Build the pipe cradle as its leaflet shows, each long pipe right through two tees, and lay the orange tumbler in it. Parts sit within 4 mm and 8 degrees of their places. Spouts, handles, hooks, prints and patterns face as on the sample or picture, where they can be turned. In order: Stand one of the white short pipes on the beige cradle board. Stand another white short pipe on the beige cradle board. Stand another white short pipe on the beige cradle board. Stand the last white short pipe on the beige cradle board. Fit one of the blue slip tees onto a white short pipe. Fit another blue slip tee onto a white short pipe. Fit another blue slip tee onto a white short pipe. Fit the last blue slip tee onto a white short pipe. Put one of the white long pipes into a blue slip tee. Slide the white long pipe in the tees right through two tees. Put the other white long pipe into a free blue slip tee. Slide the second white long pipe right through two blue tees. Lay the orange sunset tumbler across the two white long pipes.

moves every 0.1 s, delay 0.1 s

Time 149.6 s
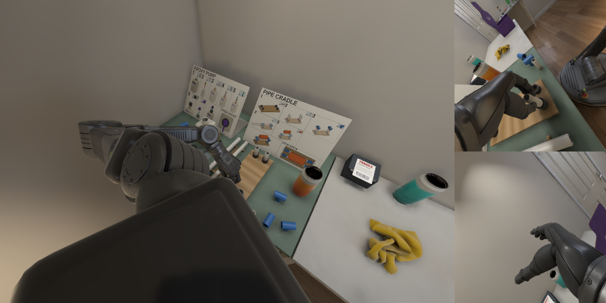C551 R631521245522500597596485478096t515488623i521606624m504606625r487607622l472604602e595601181 L501649332503600498420504560012t514466623i523441624m506437625r490457556l478458551e415579325 E561551

L501505500e502512494
L501506499e502512494
L501506499
L500508499t503474489i498510496m499516493
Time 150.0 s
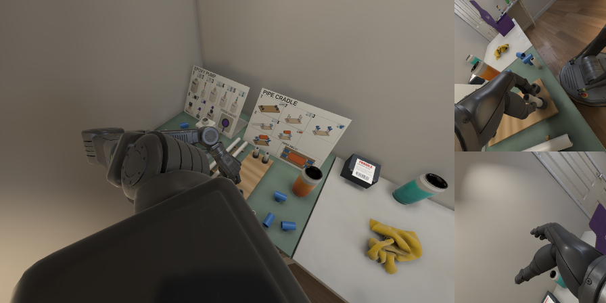C551 R631521245522500597596485478096t515488623i521606624m504606625r487607622l472604602e595601182 L502650333503600497420504561012t514466623i523441624m506437624r490457556l478458551e415582323 E561551

L500509500t503471487i498512496m499518492
L500510501t504467484i498514494m499520490
L500510501
L499512500t504468485
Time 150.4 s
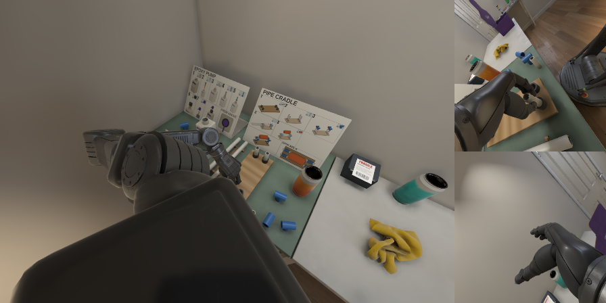C551 R631521245522500597596485478096t515488623i521606624m504606625r487607622l472604602e595601182 L502652333503600498420504561011t515465623i524441624m507437624r490457556l478458551e416583323 E561551

L499513500t505467484m498518493
L499513500
L499513500t505469485i497512495m499517493
L499514500
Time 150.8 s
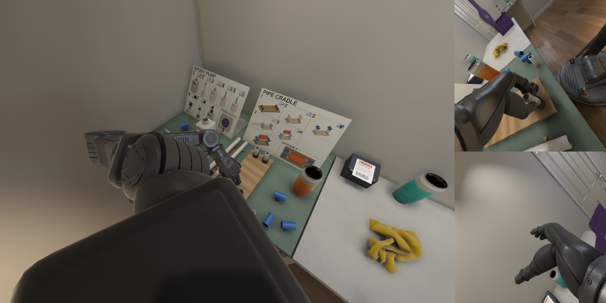C551 R631521245522500597596485478096t515488623i521606624m504606625r487607622l472604602e595601182 L502654333503600498421504561010t515464623i524441624m505437625r490457556l478458551e416584323 E561551

L500514501t504471487m500517493
L499514500
L500499500
hold
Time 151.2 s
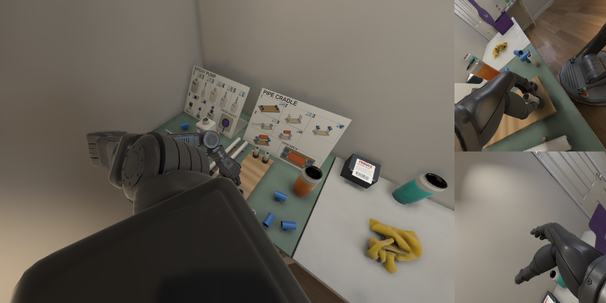C551 R631521245522500597596485478096t515488623i521606624m504606625r487607622l472604602e595601182 L502655333503600498420504560011t515465623i524441624m506437625r490457556l478458551e417585323 E561551

hold
hold
hold
hold
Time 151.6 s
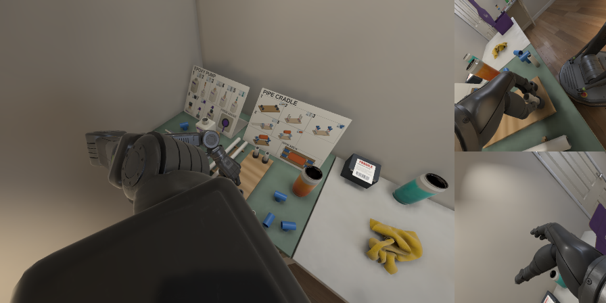C551 R631521245522500597596485478096t515488623i521606624m504606625r487607622l472604602e595601182 L502655332503600497421504561011t515465623i524441624m506437625r490457556l478458551e416584323 E561551

L501499500
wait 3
Lt503479492i498508497m499512495
L500500500t501494498i499502499m500504499
Lt500501500i500499500m500499500
Lt500501500i500499500
Lt500502500i500499500m500499500
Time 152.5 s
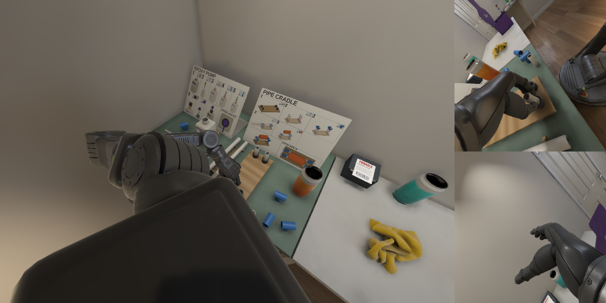C551 R631521245522500597596485478096t515488623i521606624m504606625r487607622l472604602e595601182 L502655332503600498421504561014t515466623i524440624m506435625r490457556l478458551e416584323 E561551

Lt500502500i500498500m500498500
Lt500508500i500493500m500494500r500501502l500501501
L501500500t500509501i500489501m500492500r500502504l500501503
Lt500508501i499491501m500495500r500503505l500502506
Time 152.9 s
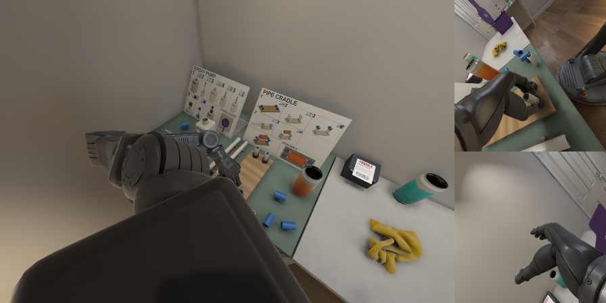C551 R631521245522500597596485478096t515488623i521606624m504606625r487607622l472604602e595601181 L501655332502600497420503560028t515473624i525432625m506428626r490458558l478459552e416584322 E561551

Li499497501m500500499r500501506l501501505
Lm500502500l500500502
Lr500500504l500500502
Lr500500502
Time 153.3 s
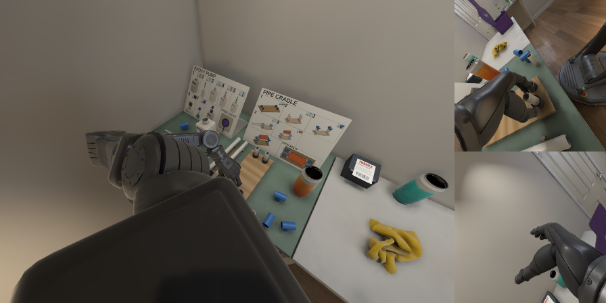C551 R631521245522500597596485478096t515488623i521606624m504606625r487607622l472604602e595601181 L501655333502600497420503560034t515478624i524429626m506428626r490460565l478460557e416584323 E561551

L501498500r500500502
L501497500l501500502
L500492499
L501486498500501500500
L503480496502504499500
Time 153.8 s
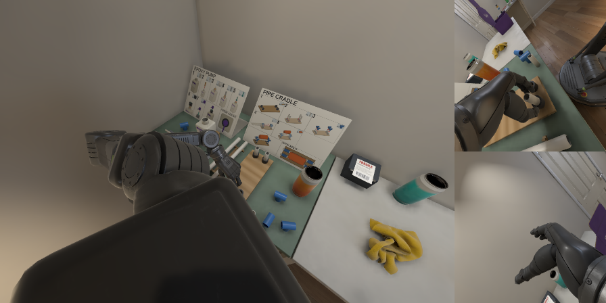C551 R631521245522500597596485478096t515488623i521606624m504606625r487607622l472604602e595601181 L501653332502600497420503561034t515478624i524429626m506429626r490459566l479461559e416583322 E561551

L506477493504509498500e499500499
L508480486507513497500e501506496
L512485481509516496500e503506500
L515489478510517496500
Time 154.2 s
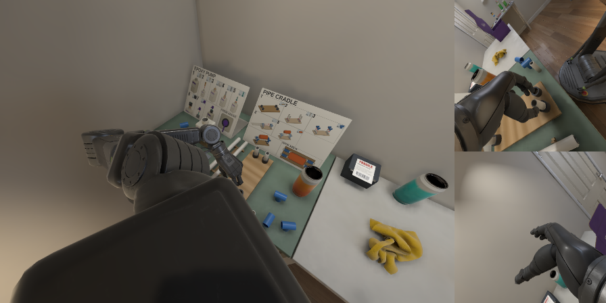C551 R631521245522500597596485478096t515488623i521606624m504606625r487607622l472604602e595601181 L504645329506600504429501571034t515478624i524429626m506429626r490459566l479461559e416584322 E561551

L517492477510518496500
L519494477508519496500
L521495477505520497500
L522496475501520499500
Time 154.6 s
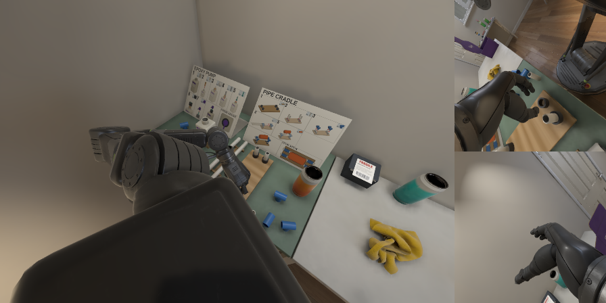C551 R631521245522500597596485478096t515488623i521606624m504606625r487607622l472604602e595601182 L511642321513598514449495586034t515478624i524429626m506429626r490459566l479461559e421583330 E561551

L521497473499520501500
L519499472497519504500e539511527
L517501472496519506500e542525516
L516502475495518508500e545535507
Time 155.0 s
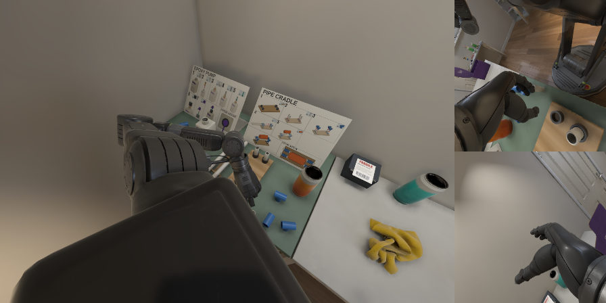C551 R631521245522500597596485478096t515488623i521606624m504606625r487607622l472604602e595601181 L518642310514599509474495597034t515478624i524429626m506429626r490459566l479461559e436587341 E561551

L516504478495517509500
L514505483496515509500
L511505488497513507500
L506505493498509505500
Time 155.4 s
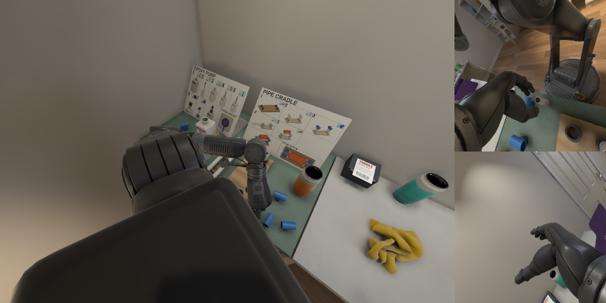C551 R631521245522500597596485478096t515488623i521606624m504606625r487607622l472604602e595601182 L523644302503600501497499600034t515478624i524429626m506429626r490459566l479461559e452600341 E561551

L503504496499506502500
hold
hold
L500500500
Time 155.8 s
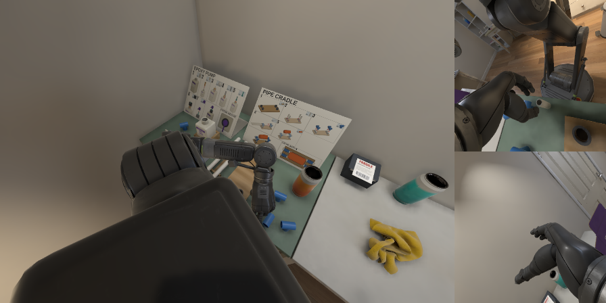C551 R631521245522500597596485478096t515488623i521606624m504606625r487607622l472604602e595601182 L525645300500600500505500600034t515478624i524429626m506429626r490459566l479461559e455602340 E561551

L499503500t500503500i500497500m500497500
L499508499
L498516499
L498522499
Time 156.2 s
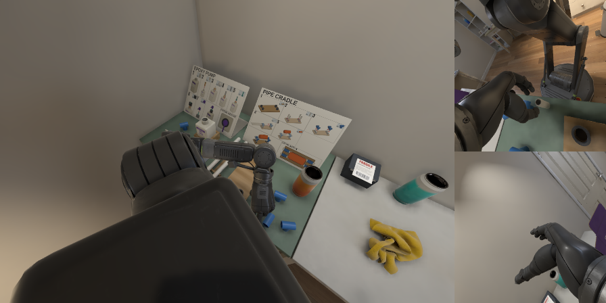C551 R631521245522500597596485478096t515488623i521606624m504606625r487607622l472604602e595601182 L524647300500600500505500600038t514480624i524427626m506426626r490459566l479461559e455602340 E561551

L498524499501500500500
L499522499
L500516500
L500510500
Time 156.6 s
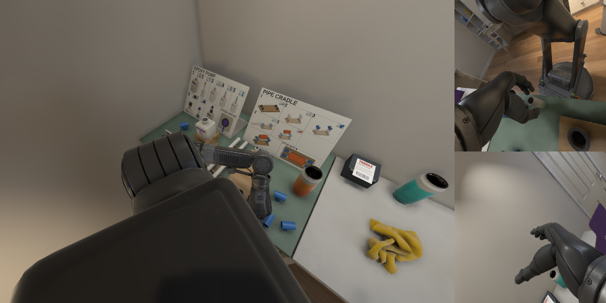C551 R631521245522500597596485478096t515488623i521606624m504606625r487607622l472604602e595601182 L524657300500600500505500600040t514480624i524426626m506426626r490459566l479461560e454604337 E561551

L500504500500500500500
L500501499
hold
hold
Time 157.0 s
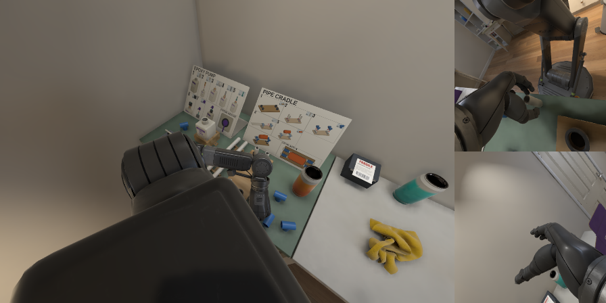C551 R631521245522500597596485478096t515488623i521606624m504606625r487607622l472604602e595601182 L524659300500600500505500600040t514480624i524426626m506426626r490459566l479461559e454605337 E561551

hold
L501499500t501493500i500506500m500506500
L502498500499501500500t501488500i500512500m500512500
L502498500t500488500i500512500m500512500
L501499500500500500500t501490498i499505499m500505498r500500499l500500499
L500499500t499500500i500503500m500502500r500501500l500501500
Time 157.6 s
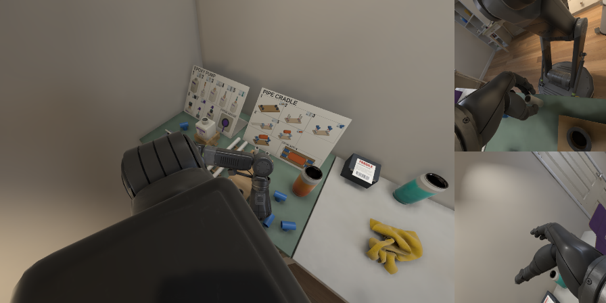C551 R631521245522500597596485478096t515488623i521606624m504606625r487607622l472604602e595601182 L524658300500600499506501600017t515469625i524438626m506437626r490459566l479461559e455605337 E561551

Lt500494498i499506498m500505498
L500498500t501483494i499512496m499512496r500500497l500500498
L500497500t504470487i498515494m499515493r500500497l501500497
L500493500t503473489i498513496m499513494r500500497l501499497
